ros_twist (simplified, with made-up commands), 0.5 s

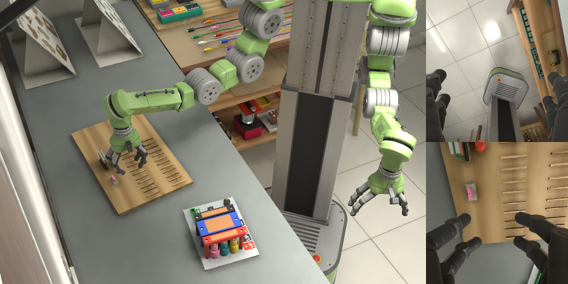R 512 -513 113, 0 1 -100, -71 70 1, 56, tips 19 -41 147, 18 31 147, -18 31 147, -18 -30 147. L 491 273 160, 0 0 -100, 31 -95 0, 126, tips 18 74 147, 18 -74 147, -18 -74 147, -18 74 147. Base. Camera 1603 145 1415, -68 -23 -70, -31 95 -1

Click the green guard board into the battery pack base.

right_twist: {linear: {x: -0.078, y: -0.209, z: -0.024}, angular: {x: 0.00, y: 0.00, z: 0.08}}
right_gripper: {position: 0.028}
right_thumb: {thumb_x: 0.000, thumb_y: 0.021, thumb_z: -0.002}
right_index: {index_x: 0.000, index_y: -0.018, index_z: -0.002}
right_middle: {middle_x: 0.000, middle_y: -0.018, middle_z: -0.002}
right_ring: {ring_x: 0.000, ring_y: 0.015, ring_z: -0.002}
left_twist: {linear: {x: 0.000, y: -0.001, z: 0.000}, angular: {x: 0.00, y: 0.00, z: 0.00}}
left_gripper: {position: 0.126}
left_thumb: {thumb_x: 0.000, thumb_y: 0.000, thumb_z: 0.000}
left_index: {index_x: 0.000, index_y: 0.000, index_z: 0.000}
left_middle: {middle_x: 0.000, middle_y: 0.000, middle_z: 0.000}
left_ring: {ring_x: 0.000, ring_y: 0.000, ring_z: 0.000}
cmd_vel: {linear: {x: 0.000, y: 0.000}, angular: {z: 0.000}}
